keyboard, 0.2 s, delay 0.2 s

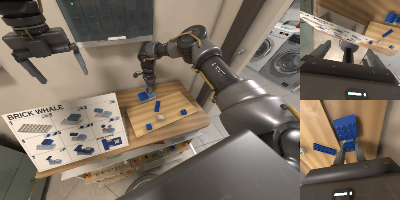R -8 516 571, 0 100 0, -39 0 92, 30. L -274 196 288, 0 100 0, 91 0 41, 110. Head -24 48. Camera 598, 0 74 67, 100 0 0

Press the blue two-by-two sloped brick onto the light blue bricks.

R> f1 x11
